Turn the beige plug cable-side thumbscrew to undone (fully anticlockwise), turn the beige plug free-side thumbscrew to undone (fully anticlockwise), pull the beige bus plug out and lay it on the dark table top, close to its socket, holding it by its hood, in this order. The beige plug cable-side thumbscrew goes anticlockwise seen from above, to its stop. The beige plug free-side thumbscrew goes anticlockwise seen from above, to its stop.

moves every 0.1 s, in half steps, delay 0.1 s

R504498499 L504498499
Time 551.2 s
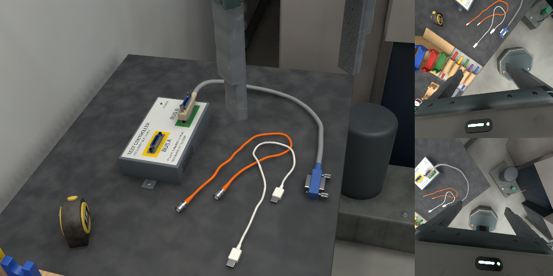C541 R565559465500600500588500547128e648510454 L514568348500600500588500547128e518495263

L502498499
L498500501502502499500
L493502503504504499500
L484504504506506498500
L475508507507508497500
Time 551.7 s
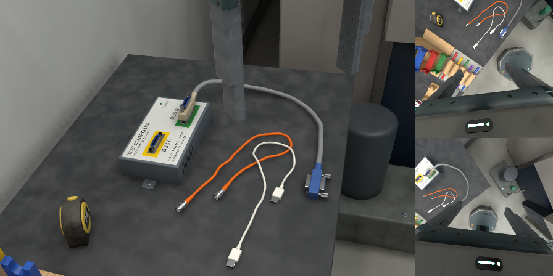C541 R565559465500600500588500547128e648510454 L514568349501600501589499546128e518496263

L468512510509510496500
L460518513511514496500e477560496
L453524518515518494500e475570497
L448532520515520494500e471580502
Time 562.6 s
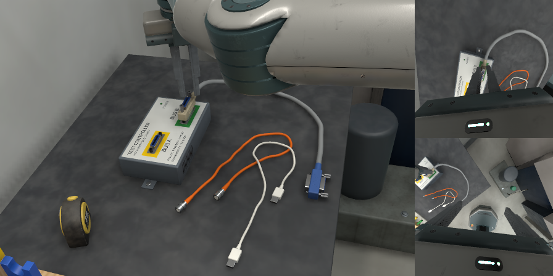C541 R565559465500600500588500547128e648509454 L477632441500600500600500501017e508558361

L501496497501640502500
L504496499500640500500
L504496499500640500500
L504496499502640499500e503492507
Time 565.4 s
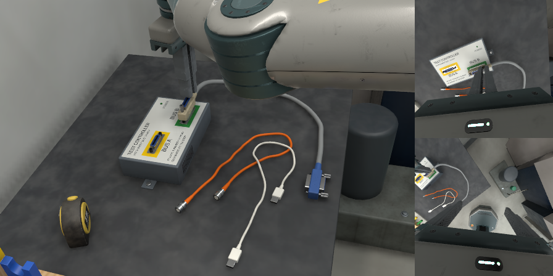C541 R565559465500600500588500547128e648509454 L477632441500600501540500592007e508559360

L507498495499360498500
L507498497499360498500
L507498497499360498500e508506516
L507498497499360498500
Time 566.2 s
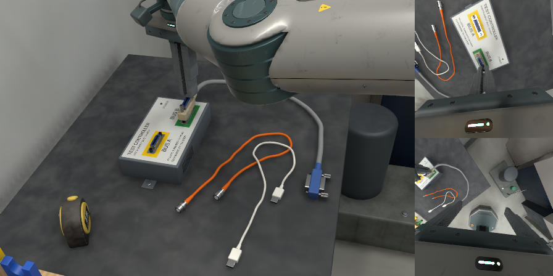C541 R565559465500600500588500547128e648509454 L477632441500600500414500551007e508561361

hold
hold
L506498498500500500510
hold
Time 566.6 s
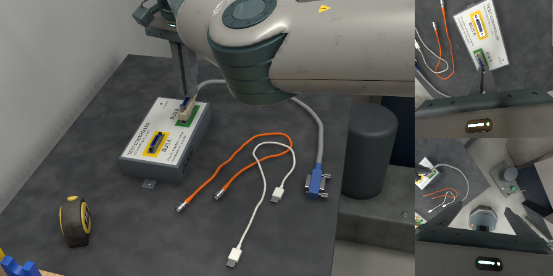C541 R565559465500600500588500547128e648509454 L477632441500600500413500549007e508561360

hold
hold
L502496499500508500500
L504496500500546500500
L504496499500590500500
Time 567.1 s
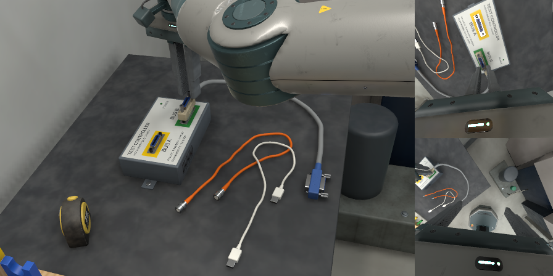C541 R565559465500600500588500547128e648509454 L477632441500600500413500550017e508561360

L504496499500622500500
L502496499500636500500e504486509
L504496499500638500500
L504496499500640500500
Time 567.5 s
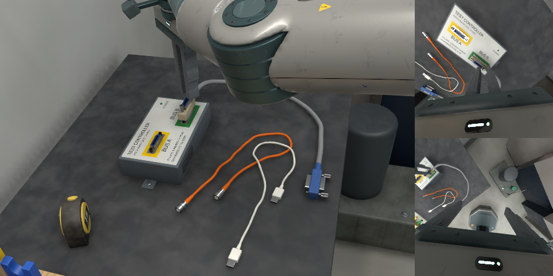C541 R565559465500600500588500547128e648509454 L477632441500600500459500591017e508561361

L503498497500640500500
L504496499500640500500
L502496499500640500500
L504496499500640500500e505494509
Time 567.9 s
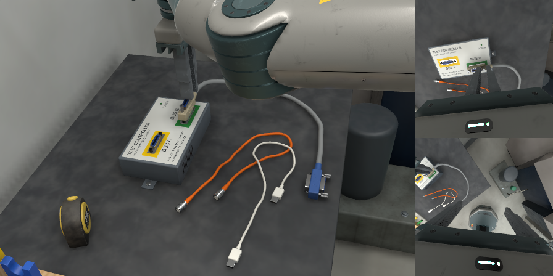C541 R565559465500600500588500547128e648509454 L477632441500600500540500592017e508559360

L504496499501640502500
L504496499501638502500
L504496499500638500500e505492513
L504498499500640500500
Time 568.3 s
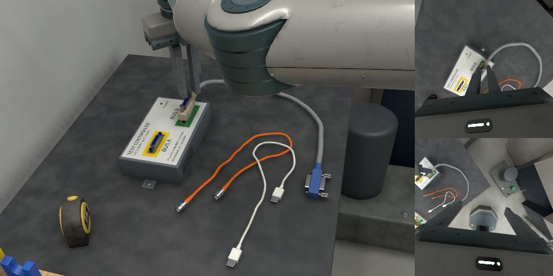C541 R565559465500600500588500547128e648509454 L477632441500600500595500532017e508558360

L504498499500640500500
L504498499500640500500
L502496499501640502500
L504496499501640502500e503494507
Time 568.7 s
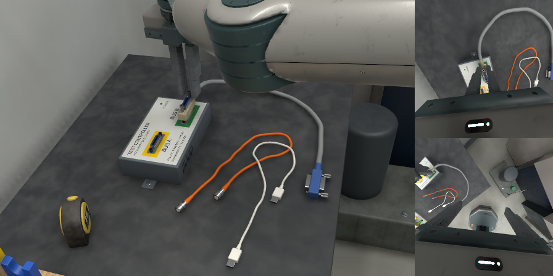C541 R565559465500600500588500547128e648509454 L477632441500600500587500451017e508557361

L503496497501640502500
L503496497500632500500
L502496499500592500500
L504498499500548500500
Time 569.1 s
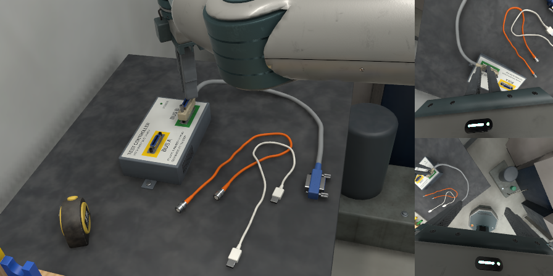C541 R565559465500600500588500547128e648509454 L477632441500600500523500403017e507556360

hold
L504498499500504500483
hold
hold
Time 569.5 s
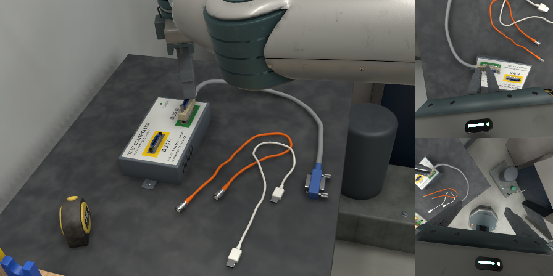C541 R565559465500600500588500547128e648509454 L477632441500600500502500400007e507556361

hold
L503496497500492500500
L503496497500454500500
L503496497500408500500e504498511
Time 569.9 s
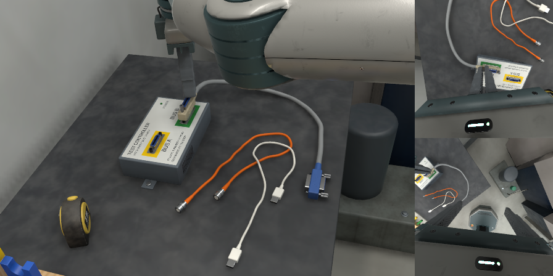C541 R565559465500600500588500547128e648509454 L477632441500600500505500400007e507556361

L503496497500376500500
L503496497500364500500
L503496497500360500500
L503496497500360500500
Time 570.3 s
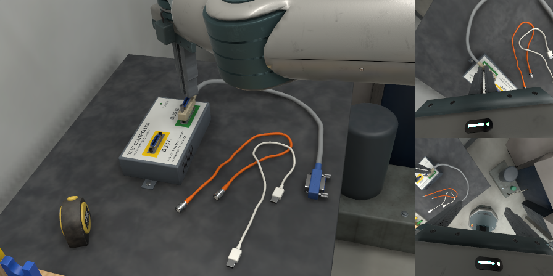C541 R565559465500600500588500547128e648509454 L477632441500600501568500427007e507556360

L504496494499360498500
L504496494499360498500e506504515
L504496494497360499500
L504496494497360499500
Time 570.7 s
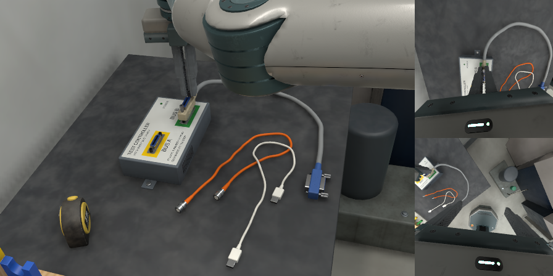C541 R565559465500600500588500547128e648509454 L477632441500600501600500501007e507558360

L506496493497358499500
L507496495499358498500e508506514
L507496495499358498500e507504512
L507496495499360498500e508504514
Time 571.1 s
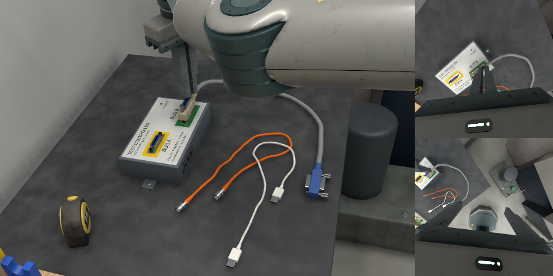C541 R565559465500600500588500547128e648509454 L477632441500600501566500575007e508559360

L507496495499360498500e508506514
L507496495499360498500
L507496495499360498500
L507496497499360498500
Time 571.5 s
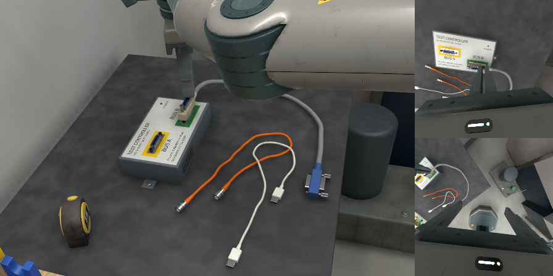C541 R565559465500600500588500547128e648509454 L477632441499600500489500599007e508559360

L507496497499360498500
L507496497499362498500e509506512
L507496497502376499500e504504509
L506496498502396499500
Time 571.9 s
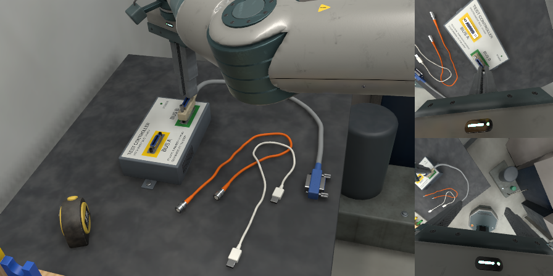C541 R565559465500600500588500547128e648509454 L477632441500600500419500559007e508561361

L506496498500418500500
L506496498499438498500
L506496500500462500500
hold
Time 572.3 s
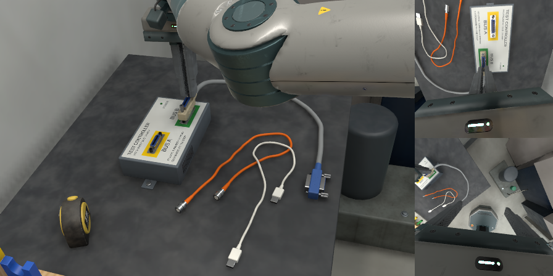C541 R565559465500600500588500547128e648509454 L477632441500600500401500516006e508562360

hold
hold
hold
L506496498499500498511
hold
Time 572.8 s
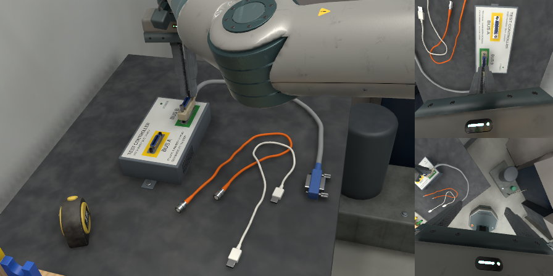C541 R565559465500600500588500547128e648509454 L477632441500600500401500511007e508562360

L504496499500500500500
hold
R504498499 L502494499500524500500
L501488497500568500500
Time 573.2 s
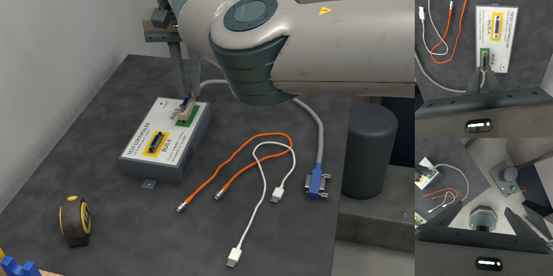C541 R565559465500600500588500547128e648509454 L477632441500600500401500512018e509562361

L503484497500608500500
L502482495501630502500e497484503
L502486493501638502500e496484501
L499488487500640500500e497486497
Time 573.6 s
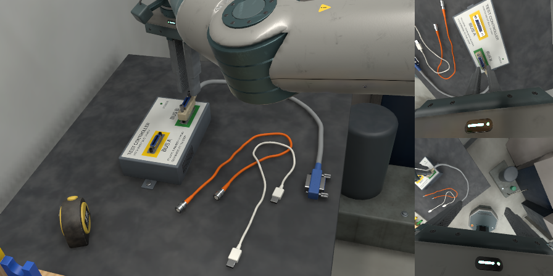C541 R565559465500600500588500547128e648509454 L477630441500600500420500560018e508561360

L500494483500640500500e495492493
L497496480500638500500e495494491
L495496476500638500500e493494488
L496496474500638500500e492494484
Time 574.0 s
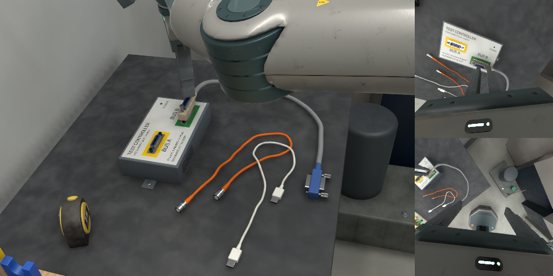C541 R565559465500600500588500547128e648509454 L477629438500600500490500600018e506558357

L496496472500640500500
L496496472500640500500
L496496474500638500500
L498498477500638500500
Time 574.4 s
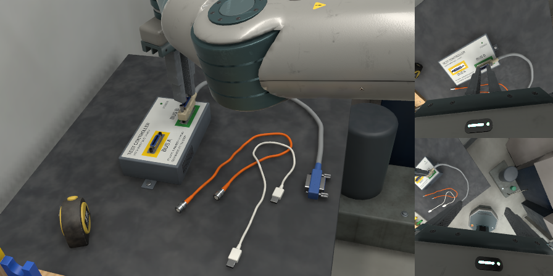C541 R565559465500600500588500547128e648509454 L475629434500600500567500574018e504557353

L497498480500638500500e496492495
L498500484500640500500
L499502487501640502500
L501508491501640502500
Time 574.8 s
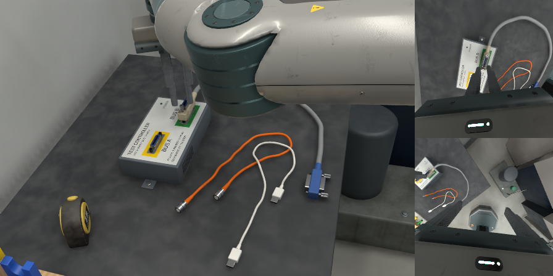C541 R565559465500600500588500547128e648509454 L474629430501600500600499500018e503556350

L502510495501638502500
L503508497500638500500e504502511
L504506499500638500500e504498511
L502502499501640502500
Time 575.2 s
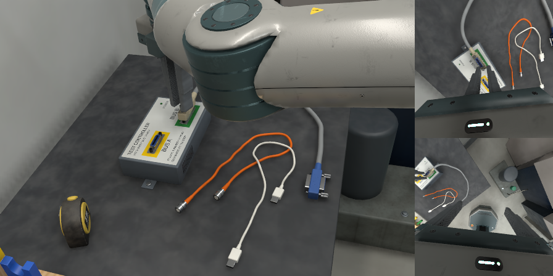C541 R565559465500600500588500547128e648509454 L474631429500600500568500426018e502557349

L502500499501614502482
L504498499500570500500
L503496497500530500500
hold
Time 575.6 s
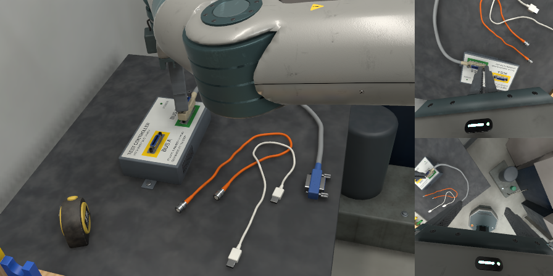C541 R565559465500600500588500547128e649509454 L474632430500600500505500400006e502556349

L503496497500476500500
L503496497500430500500e503498507
L503496497500390500500
L503496497500370500500
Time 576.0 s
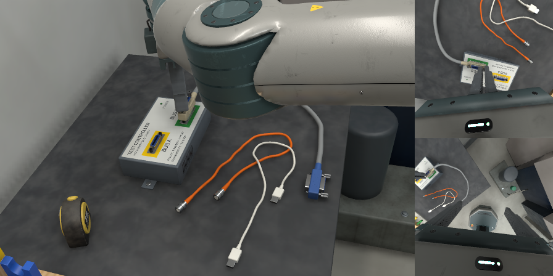C541 R565559465500600500588500547128e649509454 L474632430500600500516500401007e502556349

L503496497499362498500
L505496496499360498500
L505496496497358499500e507504512
L505496496497358499500
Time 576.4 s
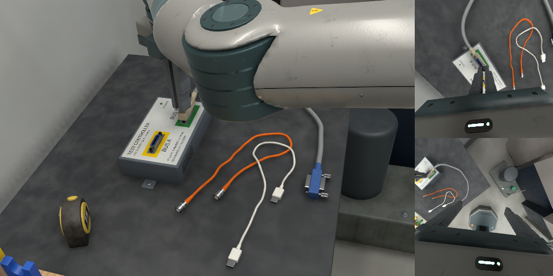C541 R565559465500600500588500547128e648509454 L474632430500600501582500442007e502557348

L505496496497358499500
L505496496499360498500
L505496496499360498500
L505496496499360498500e505506513
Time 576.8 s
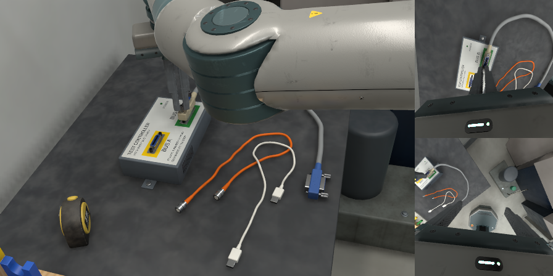C541 R565559465500600500588500547128e649509454 L474632430500600501598500522007e503558348

L505496496499358498500
L505496496499358498500
L505496496499358498500
L507496495499358498500e505508513
